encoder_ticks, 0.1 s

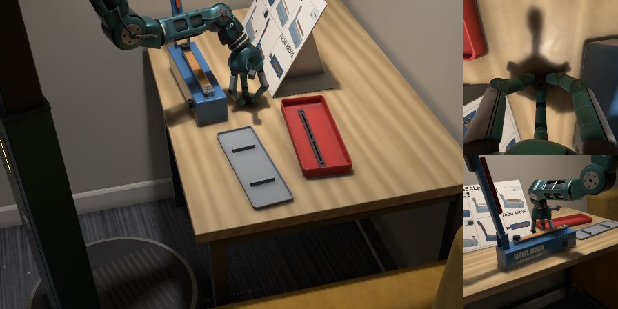R joints 1 11 75 -37 -64 -120, 477 -74 18, -2 -5 -100, -61 79 -3, 23, tips 0 -20 152, 17 10 153, -17 10 153. Torso joints 812. Base. Camera -358 -1425 1056, 39 69 -61, 85 -53 -5
2060,2173,2905,1630,1319,682,23,0,-20,152,17,10,153,-17,10,153,812,0,0,2048

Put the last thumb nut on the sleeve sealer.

2060,2171,2915,1632,1313,677,7,0,-9,147,4,2,146,-4,2,146,812,0,0,2048
